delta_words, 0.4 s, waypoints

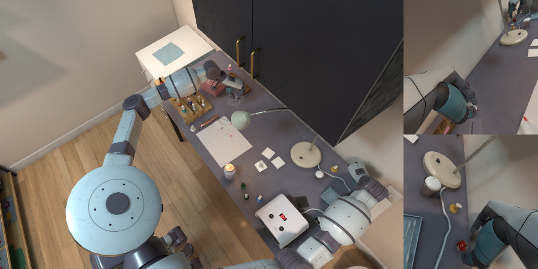R 568 1279 443, 36 93 1, -4 0 100, 28, tips 21 25 153, 22 91 155, 9 54 93. L 17 1198 962, 0 100 -1, -100 0 -5, 3, tips 20 -46 153, 34 -68 155, 9 -71 154. Base. Camera 1339, -13 85 51, 99 16 0

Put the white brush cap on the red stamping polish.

R right 11 down 30 away 2 tipaway 0 close 3t500503500i500497500m500500501 L down 1 near 1 tipaway 0 close 3t500493498i499504498m500505498 B500500500
